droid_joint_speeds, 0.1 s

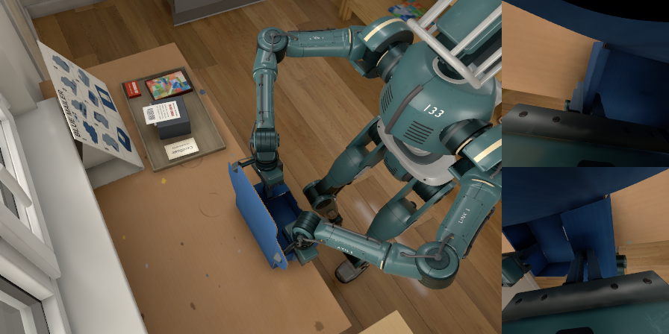R joints 88 29 -100 91 95 -67 61, 484 -66 98, 0 23 -97, -2 -97 -23, 9. L joints 81 28 -103 85 82 -72 59, 493 123 22, 1 0 -100, -2 -100 0, 9. Torso joints 399. Base. Camera 865 382 1156, -30 -44 -85, -87 48 6

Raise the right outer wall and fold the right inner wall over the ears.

[0.07, -0.20, -0.09, -0.14, -0.05, -0.27, 0.10, 0.94, 0.00, 0.00, 0.00, -0.01, 0.00, 0.00, 0.00, 1.00, 0.000, 0.000, 0.000, 0.00]
